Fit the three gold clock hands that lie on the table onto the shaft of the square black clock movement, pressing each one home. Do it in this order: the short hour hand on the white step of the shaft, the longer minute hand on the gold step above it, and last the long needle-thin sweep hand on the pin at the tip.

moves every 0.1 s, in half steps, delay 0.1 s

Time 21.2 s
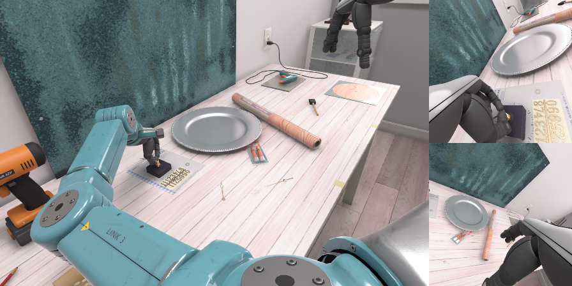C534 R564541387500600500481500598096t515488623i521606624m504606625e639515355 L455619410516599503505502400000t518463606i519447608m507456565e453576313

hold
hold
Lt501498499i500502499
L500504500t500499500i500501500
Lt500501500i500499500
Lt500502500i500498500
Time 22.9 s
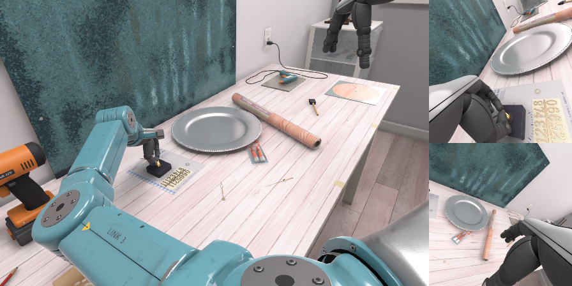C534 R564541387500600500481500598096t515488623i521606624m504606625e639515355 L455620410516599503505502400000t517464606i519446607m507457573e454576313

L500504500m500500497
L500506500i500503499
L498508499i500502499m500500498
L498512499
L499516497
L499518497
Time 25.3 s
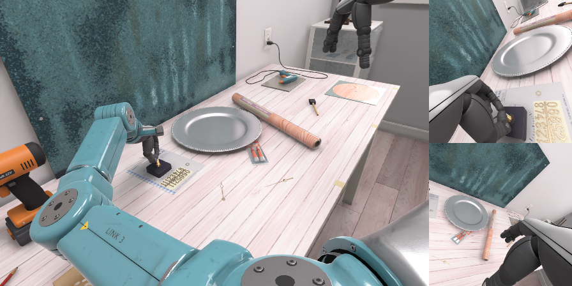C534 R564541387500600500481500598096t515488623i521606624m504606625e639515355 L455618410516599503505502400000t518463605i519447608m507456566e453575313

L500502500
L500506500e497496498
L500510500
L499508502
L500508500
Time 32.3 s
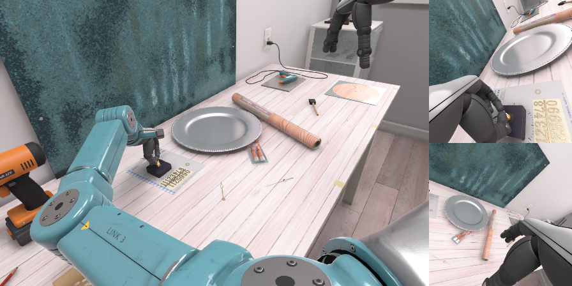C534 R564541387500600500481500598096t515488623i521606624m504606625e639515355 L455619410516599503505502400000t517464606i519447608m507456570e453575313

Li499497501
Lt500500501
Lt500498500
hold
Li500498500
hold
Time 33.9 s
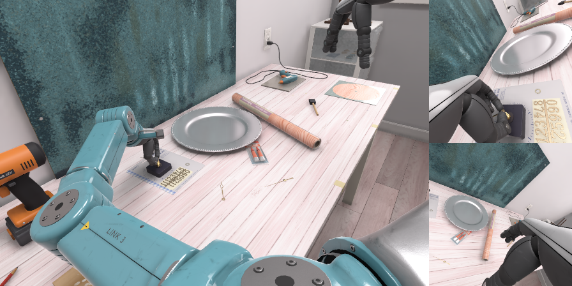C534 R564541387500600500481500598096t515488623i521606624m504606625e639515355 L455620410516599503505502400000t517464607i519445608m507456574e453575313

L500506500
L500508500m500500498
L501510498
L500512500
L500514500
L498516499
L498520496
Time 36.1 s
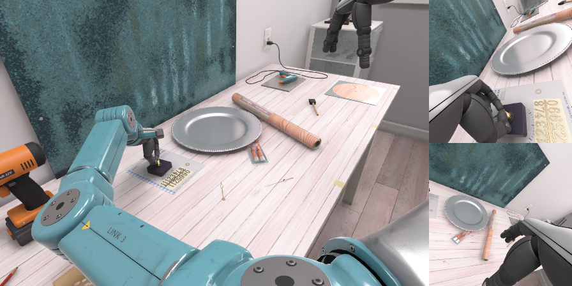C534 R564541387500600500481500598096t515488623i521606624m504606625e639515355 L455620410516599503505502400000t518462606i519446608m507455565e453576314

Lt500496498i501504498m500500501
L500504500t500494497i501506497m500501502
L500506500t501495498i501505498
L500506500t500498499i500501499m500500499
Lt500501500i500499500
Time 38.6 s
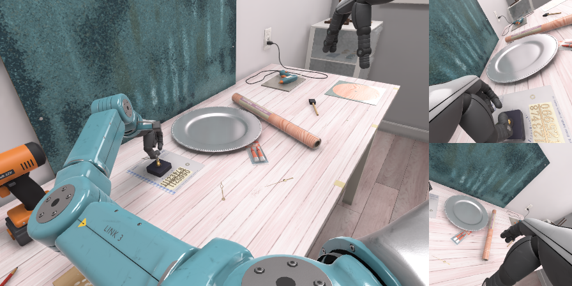C534 R564541387500600500481500598096t515488623i521606624m504606625e639515355 L457613409516599501493502400004t518467606i518438608m506457574e453574314

L550508475500536500500e497504493
L550510475499536497500e499504497
L550510475498536499500
L552512474500538500500
L551510476500538500500
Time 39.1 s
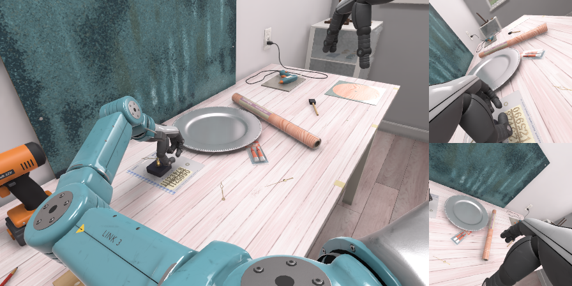C534 R564541387500600500481500598096t515488623i521606624m504606625e639515355 L471615402516599495459502409004t518467606i518438608m506457574e452575312

L550510475498538499500
L550510475498538499500
L551512473500538500500
L551510473500538500500
L550510475498538499500
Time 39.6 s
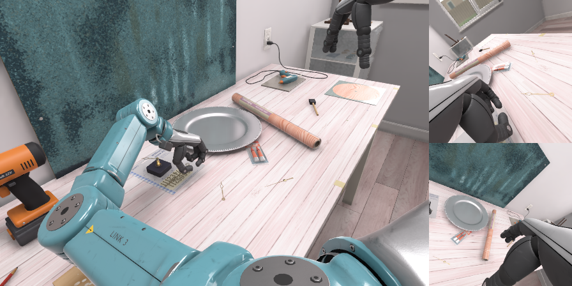C534 R564541387500600500481500598096t515488623i521606624m504606625e639515355 L485618395513599490430502429004t518467606i518438608m506457574e455578314

L546510477498538499500
L542510479500536500500
L536508481500536500500
L531506485500534500500
L526504488500532500500
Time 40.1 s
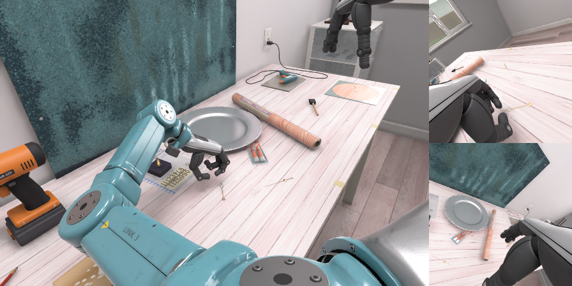C534 R564541387500600500481500598096t515488623i521606624m504606625e639515355 L495620389509599487411502454004t518467606i518438608m506457574e459580318

L520504491500532500500
L514502493498528499500
L507500497498516499500
L503500499500506500500
hold
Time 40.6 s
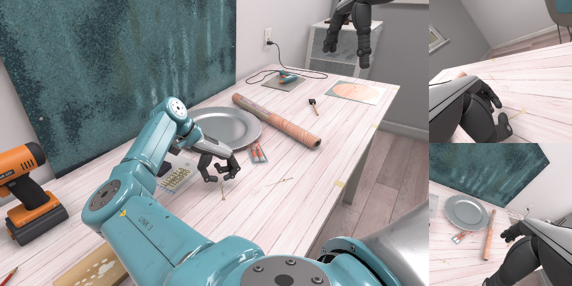C534 R564541387500600500481500598096t515488623i521606624m504606625e639515355 L501621386506599484402503480004t518467606i518438608m506457574e464580323

hold
L502506489e489498491
L504512476
L506520466
L509528460
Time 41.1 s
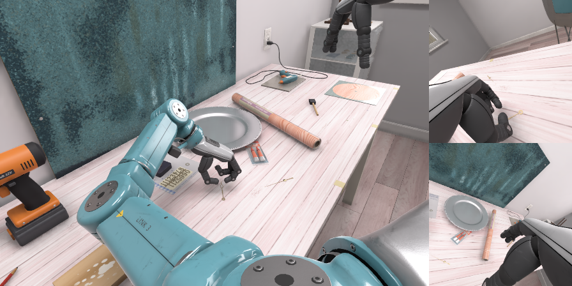C534 R564541387500600500481500598096t515488623i521606624m504606625e639515355 L501622384505599484402502481004t518467606i518438608m506457574e462580321

L506530473
L502528489
L501522498
L500514500
L500510500499500502500
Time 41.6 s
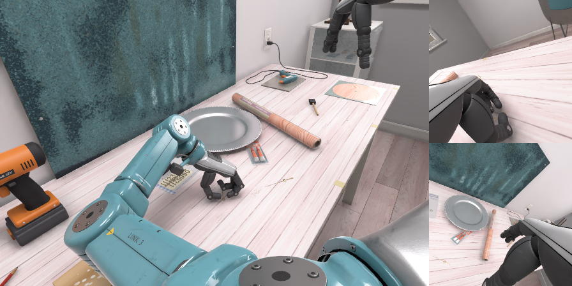C534 R564541387500600500481500598096t515488623i521606624m504606625e639515355 L503629378506599484402503481004t518467606i518438608m506457574e460584316

L500508500
Lt500501501
hold
Lt500496501i500505500
hold
hold
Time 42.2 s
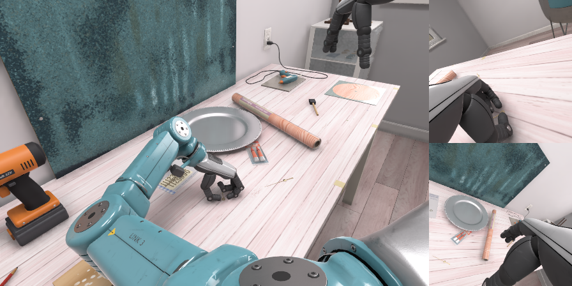C534 R564541387500600500481500598096t515488623i521606624m504606625e639515355 L503630378505599484402502481004t518467606i518439608m506457574e460585316

Li501505500
Li501505500
Lt500499500
Lt500501499i500501499
Lt500499498i500502497m500500497
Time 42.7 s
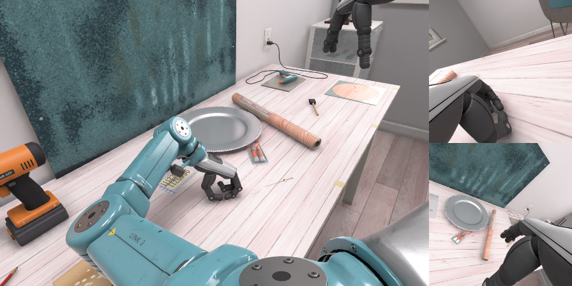C534 R564541387500600500481500598096t515488623i521606624m504606625e639515355 L503630378505599484402502481000t518464606i519445608m506457574e460585316

Li500502498
Lt500497499i500504499m500500497
Lm500500497
hold
Lm500500497
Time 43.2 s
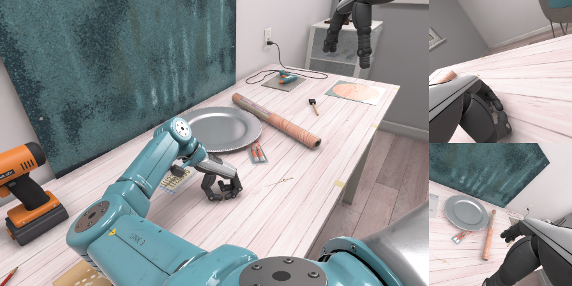C534 R564541387500600500481500598096t515488623i521606624m504606625e639515355 L503630378505599484402502481000t518464606i519445608m506456571e460585316

hold
L498502499m500500497
L498500499
L498498499
L498494499m500499498
L500488500
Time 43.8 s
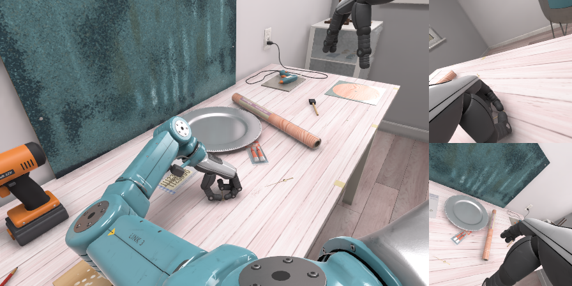C534 R564541387500600500481500598096t515488623i521606624m504606625e639515355 L503630378505599484402502481000t518464606i519445608m506456566e460585316

L499482502500494500500
L496478502500482500500t500498499i501502498m500500501
L493470503500472500500m500501502
L491462506501468498500
L482460512501468498500i500502499m500500502
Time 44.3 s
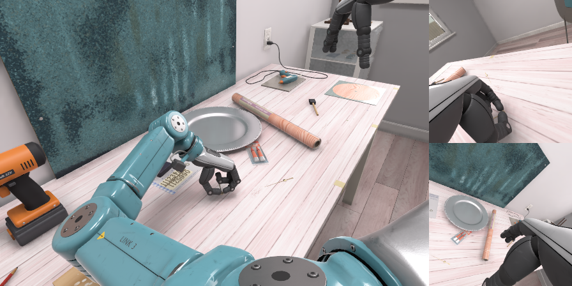C534 R564541387500600500481500598096t515488623i521606624m504606625e639515355 L502625379506599485405502470000t518464606i519445608m506456566e457583314

L467462522500466500500
L452468531500464500500
L446480536500462500500
L442488539500462500500e489482495
L441492540500462500500
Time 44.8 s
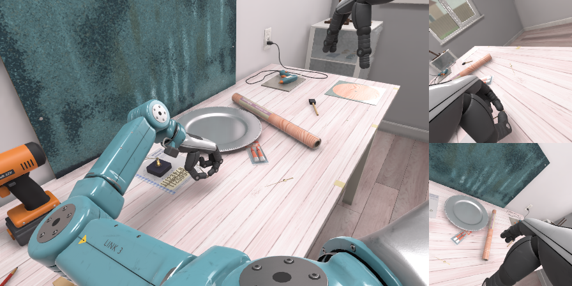C534 R564541387500600500481500598096t515488623i521606624m504606625e639515355 L491616386512599488421502438000t518464606i519445608m506456567e453579310

L439492539500462500500
L441492540500462500500
L441492540502462501500
L441494540502462501500
L441494540502462501500
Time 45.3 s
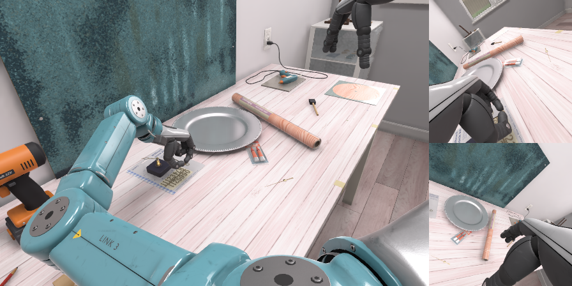C534 R564541387500600500481500598096t515488623i521606624m504606625e639515355 L475613397516599493448502415000t518464606i519445608m506456567e451576311

L441492540500462500500
L442494539499464502500
L446498536501464503500t500497499
L456504531502464501500i500503499
L463512524502466501500m500500499
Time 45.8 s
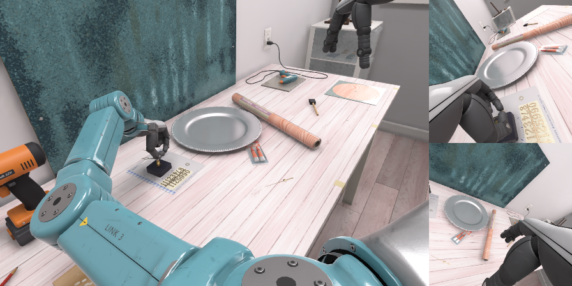C534 R564541387500600500481500598096t515488623i521606624m504606625e639515355 L460612407517599498479502402000t518464606i519445608m506456567e453573314

L475516517500468500500
L484518511500470500500t500498499
L491512506502476501500m500500501
L496506502
hold
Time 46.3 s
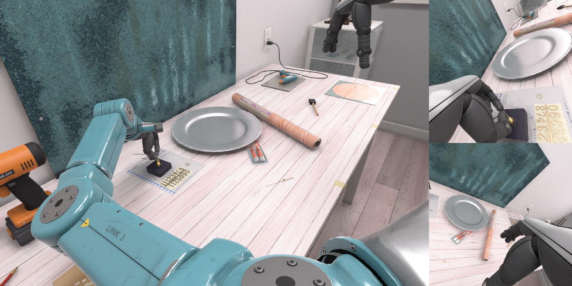C534 R564541387500600500481500598096t515488623i521606624m504606625e639515355 L455616411517599503505503400000t518464606i519445608m506456567e453574314

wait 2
L500502500
L500506500497500501500
L500508500
L500510500
L500510500
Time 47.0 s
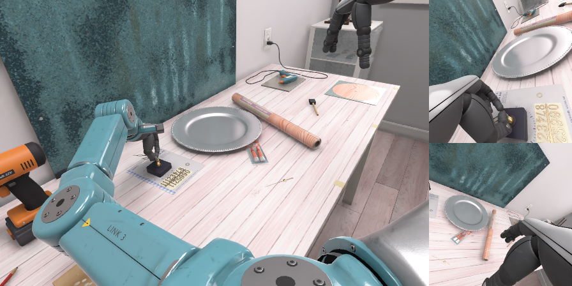C534 R564541387500600500481500598096t515488623i521606624m504606625e639515355 L455617411516599502505502400000t518464606i519445608m506456567e454574314

L500508500
L500506500
L500506500
hold
hold
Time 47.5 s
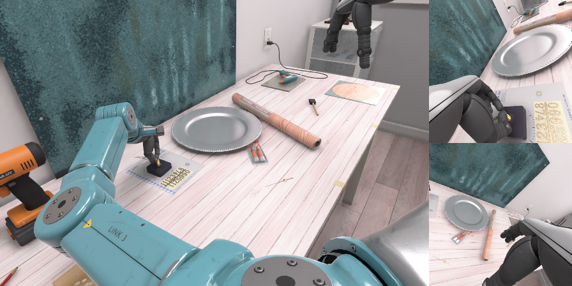C534 R564541387500600500481500598096t515488623i521606624m504606625e639515355 L455618411516599502505502400000t518464606i519445608m506456567e454575314

L503506499t500497499m500500501
Lt500494498i501506497m500500499
L501506498t501491496i502508495m500500498
L499506497t501489495i502510494m500500497
L498508499
L501508503t501490495m500499498
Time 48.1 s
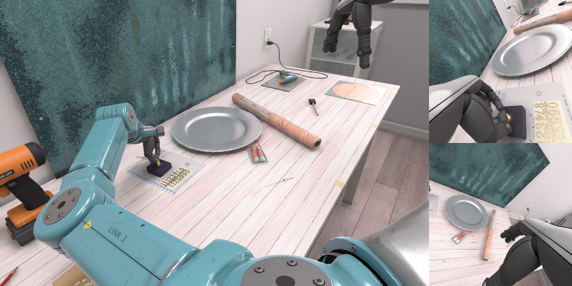C534 R564541387500600500481500598096t515488623i521606624m504606625e639515355 L455618411516599503505502400000t518464606i519445608m506456566e454575314

Lm500499498
L502508501
hold
hold
L503512499
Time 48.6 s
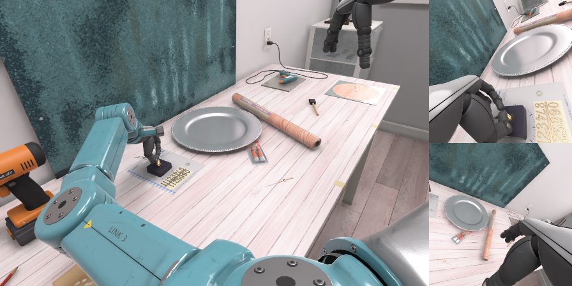C534 R564541387500600500481500598096t515488623i521606624m504606625e639515355 L455618411516599503505502400000t519464606i521446608m506455563e454575314

L501514498e495498497
L499516497e496500495
L499520497
L499522497
L499524497
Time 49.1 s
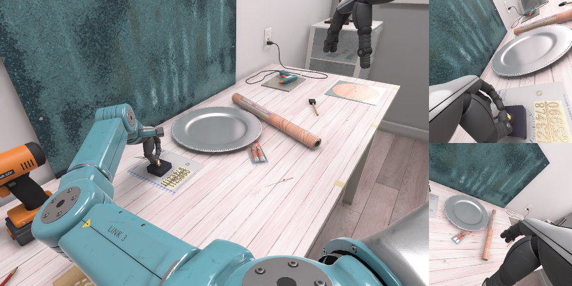C534 R565541387500600500481500598096t515488623i521606624m504606625e639515355 L455619411516599503505503400000t519464606i521446608m506455563e453575314

hold
L499524497
hold
hold
L500526496i500511494
L502528494t500489496
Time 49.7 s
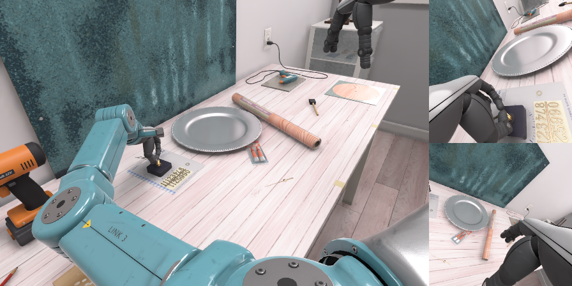C534 R565541386500600500481500598096t515488623i521606624m504606625e639515356 L455619411517599504505503400000t519464605i521446607m506455563e454575314

L499528494t500489495
L498528496
L498528499t500491497i499509496
L501528498t499494498i498506497m500500501
Lt499497500i498503499m500501502
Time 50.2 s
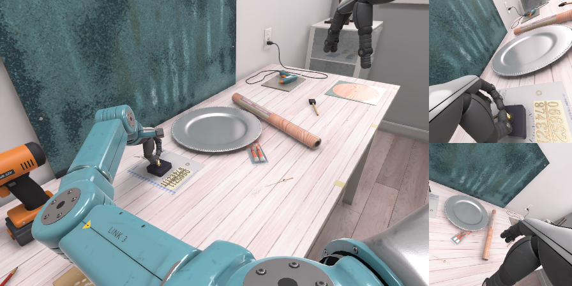C534 R565540386500600500481500598096t515488623i521606624m504606625e639515356 L455619411517599504505503400000t519464605i521446607m506455563e454575314

L498526496m500501504
hold
Lm500500504
hold
hold
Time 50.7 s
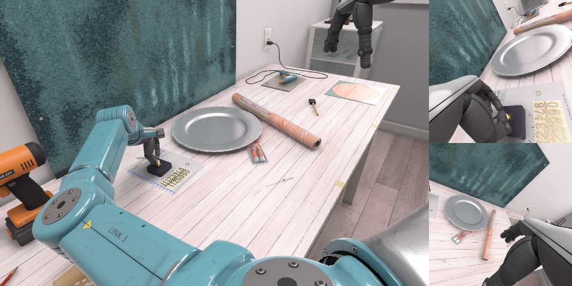C534 R565541387500600500481500598096t515488623i521606624m504606625e639515355 L455619411517599504505503400000t518464604i519446606m506456567e454575314

L496528495m500500501
L496530495m500500501
hold
hold
L498522496
L498512499
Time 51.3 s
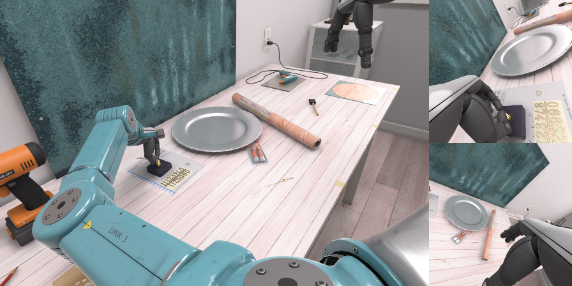C534 R565540386500600501481499598096t515488623i521606624m504606625e639515355 L455619411517599504505503400000t518464604i519446606m506456569e454575314

L498506499
L500500500m500500499
L500496500m500500498
L500494500
Lm500500498
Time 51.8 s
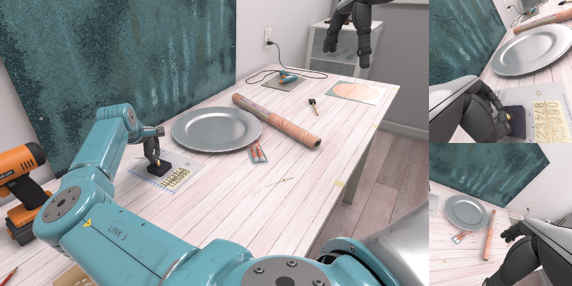C534 R564541387500600500481500598096t515488623i521606624m504606625e639515355 L455619411516599502505501400000t518463606i519447607m506456568e454575314

Lm500500498
hold
Lm500499498
L500500500
L500496500500506500500
L500492500500514500500m500500501
